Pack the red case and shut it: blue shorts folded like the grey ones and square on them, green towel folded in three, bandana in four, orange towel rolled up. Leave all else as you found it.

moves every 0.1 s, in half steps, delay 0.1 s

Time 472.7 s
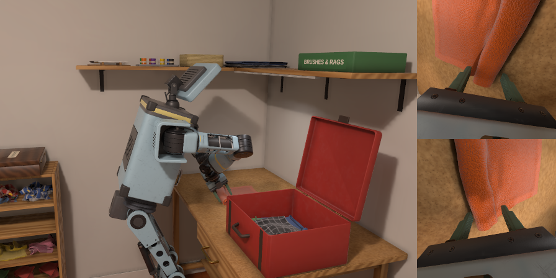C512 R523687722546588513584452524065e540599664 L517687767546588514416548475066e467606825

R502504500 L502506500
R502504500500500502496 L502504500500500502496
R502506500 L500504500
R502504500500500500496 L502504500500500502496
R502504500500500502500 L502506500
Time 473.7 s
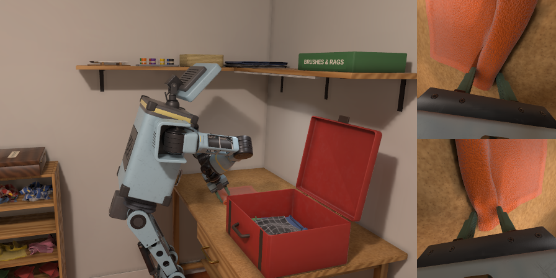C512 R524690722544589512585454525045e540600663 L517689768543589513415545475046e468606824

hold
L500500500500500500497
L500500500
hold
L498500500
L494500497
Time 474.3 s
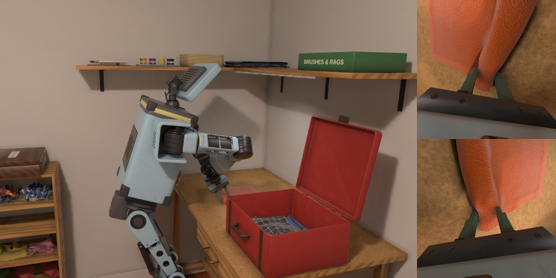C512 R524690722544589513585454525041e540600663 L517689768543589513414545475039e468606824

L490500496
L490500498
L490500498
L489500496
L489500496
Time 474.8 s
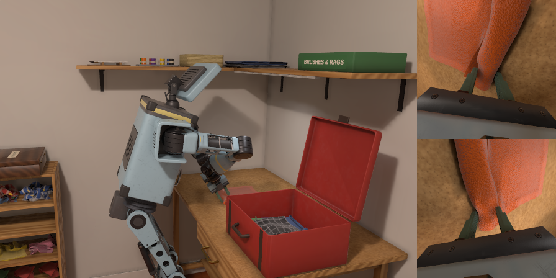C512 R524690722544589513585454525041e540600663 L515689767543589513415545475039e467607825

L490500498
L492500499
hold
L498502498
hold
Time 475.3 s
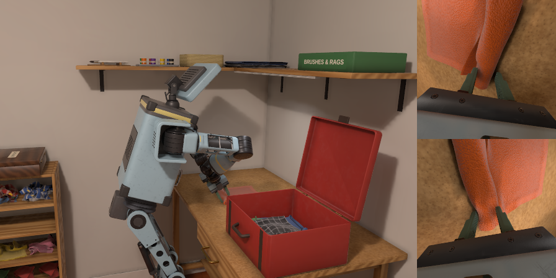C512 R524690722544589513585454525041e540600663 L513689766543589513414545475039e466607825

L500500500
R500500500499500504500 L500500500500500502500
R502500500496500513500 L502500502498500512500
R504500501494500521497e508486487 L506500503494500521500
R506502501494500525496 L508500501491500527500
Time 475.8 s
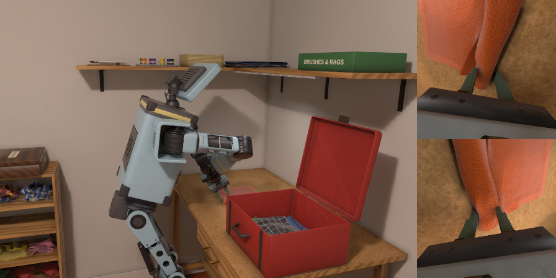C512 R524690722538592511588460525041e541599662 L513689767538592512412540474039e468605825

R504502501493500527509 L508500501491500527500e521472495
R504498501493500527500 L506498501494500525500
R504498501491500527500 L506500501493500527500
R504500503493500527500 L506498501491500527500
R502500502493500527500 L506498503492500525500
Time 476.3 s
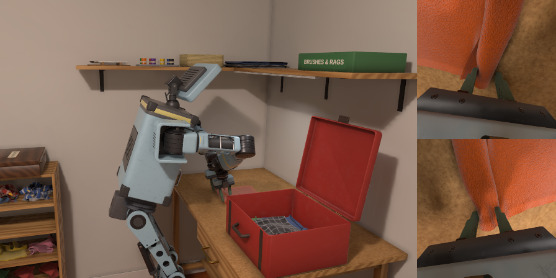C512 R525690723514599504595486527039e542598657 L515689767513599504405514472039e473600823

R502500500494500525497 L506500503494500525500
R502500500494500525500 L504502501494500525497
R502502500491500527500 L504500501494500525500
R504502499491500527500 L504500501492500525500
R502502500494500525500 L502502502492500525500
